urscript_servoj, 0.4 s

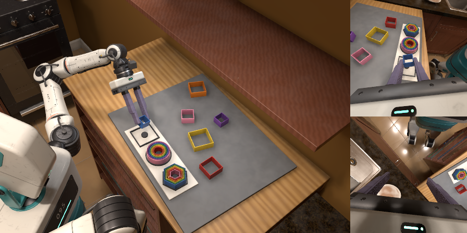R joints 159 9 -139 59 -21 109 -149, 417 -139 1173, 0 0 -100, 0 100 0, 128. L joints 80 129 -57 115 -36 85 -32, 262 418 1002, 45 -53 -72, -54 -80 25, 34. Torso joints 211. Base. Camera 553 -322 1911, -14 64 -75, 98 21 0
servoj([2.7750, 0.1507, -2.4219, 1.0323, -0.3679, 1.8972, -2.6063]) # right
rq_move(0) # right
servoj([1.4028, 2.2506, -0.9869, 2.0087, -0.6277, 1.4765, -0.5556]) # left
rq_move(188) # left
set_torso([0.211])
set_base([0.000, 0.000, 0.0000])

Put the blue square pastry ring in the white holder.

servoj([1.5731, 2.2956, -1.1307, 2.0418, -0.6210, 1.4317, -0.8300]) # left
rq_move(192) # left
